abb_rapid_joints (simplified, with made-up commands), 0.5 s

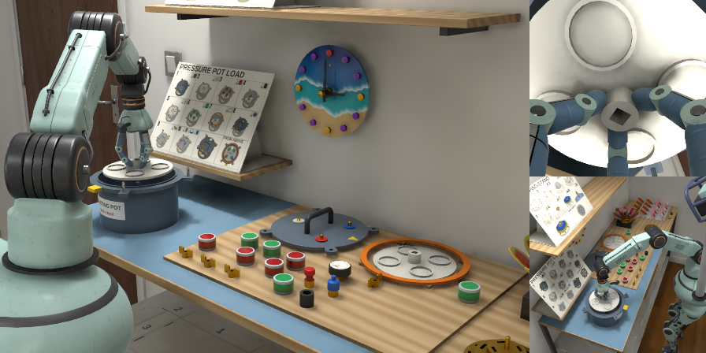R joints -41 49 63 -4 64 -47, 482 419 171, 1 -1 -100, -1 100 -1, 23, tips 0 -18 146, 19 11 146, -16 9 145. Torso joints 313. Base. Camera -559 -1017 658, 70 65 -29, 68 -74 0
MoveAbsJ [-41.2,48.8,63.4,-4.4,64.4,-47.5], v10, fine, tool0;
g_MoveTo 22.5;
Set_thumb [0.0,-18.1,145.8];
Set_index [18.5,10.8,145.7];
Set_middle [-15.8,9.1,145.3];
Set_torso [313.1];
Set_base [0.0,0.0,0.0];

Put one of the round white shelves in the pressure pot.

MoveAbsJ [-41.1,49.9,64.3,-4.1,62.7,-48.0], v30, fine, tool0;
g_MoveTo 19.0;
Set_thumb [0.0,11.5,127.0];
Set_index [-17.4,-11.1,117.8];
Set_middle [18.0,-10.8,117.4];
Set_base [-0.1,-0.2,0.0];
